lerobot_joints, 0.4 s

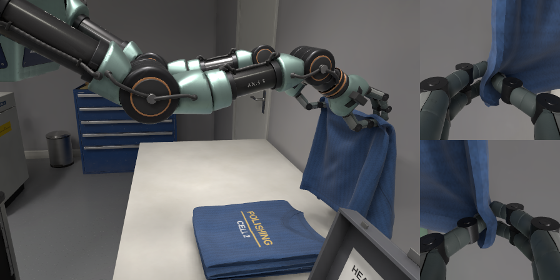R joints 51 -10 51 -2 -44 0, 850 -106 400, 84 15 -51, 52 0 85, 0, tips 0 -9 144, 12 7 147, -12 9 145. L joints 51 -9 51 0 -44 -1, 851 113 399, 84 -16 -52, -52 0 -85, 0, tips 0 9 144, 12 -8 147, -12 -10 147. Torso joints 906. Base. Camera 360 -711 559, 16 94 -31, 99 -16 2
{"right_j1.pos": 51.3, "right_j2.pos": -10.1, "right_j3.pos": 51.2, "right_j4.pos": -1.6, "right_j5.pos": -43.8, "right_j6.pos": -0.2, "right_grip.pos": 0, "right_thumb_x.pos": 0.0, "right_thumb_y.pos": -9.1, "right_thumb_z.pos": 144.3, "right_index_x.pos": 11.5, "right_index_y.pos": 7.0, "right_index_z.pos": 147.4, "right_middle_x.pos": -11.5, "right_middle_y.pos": 9.4, "right_middle_z.pos": 145.1, "left_j1.pos": 51.4, "left_j2.pos": -9.4, "left_j3.pos": 51.1, "left_j4.pos": -0.4, "left_j5.pos": -43.9, "left_j6.pos": -0.7, "left_grip.pos": 0, "left_thumb_x.pos": 0.0, "left_thumb_y.pos": 8.7, "left_thumb_z.pos": 143.7, "left_index_x.pos": 11.5, "left_index_y.pos": -7.8, "left_index_z.pos": 147.5, "left_middle_x.pos": -11.5, "left_middle_y.pos": -9.7, "left_middle_z.pos": 147.1, "t1.pos": 906.3, "forward.pos": 0.0, "left.pos": 0.0, "turn_left.pos": 0.0}

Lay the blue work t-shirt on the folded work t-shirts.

{"right_j1.pos": 51.4, "right_j2.pos": -10.2, "right_j3.pos": 51.7, "right_j4.pos": -1.7, "right_j5.pos": -44.2, "right_j6.pos": -0.2, "right_grip.pos": 0, "right_thumb_x.pos": 0.0, "right_thumb_y.pos": 16.2, "right_thumb_z.pos": 129.5, "right_index_x.pos": 11.5, "right_index_y.pos": -17.3, "right_index_z.pos": 134.5, "right_middle_x.pos": -11.5, "right_middle_y.pos": -7.5, "right_middle_z.pos": 136.9, "left_j1.pos": 51.4, "left_j2.pos": -9.4, "left_j3.pos": 51.8, "left_j4.pos": -0.4, "left_j5.pos": -44.5, "left_j6.pos": -0.7, "left_grip.pos": 0, "left_thumb_x.pos": 0.0, "left_thumb_y.pos": -16.2, "left_thumb_z.pos": 129.4, "left_index_x.pos": 11.5, "left_index_y.pos": 16.3, "left_index_z.pos": 134.4, "left_middle_x.pos": -11.5, "left_middle_y.pos": 13.4, "left_middle_z.pos": 135.0, "t1.pos": 861.4, "forward.pos": -0.1, "left.pos": 0.2, "turn_left.pos": 0.0}
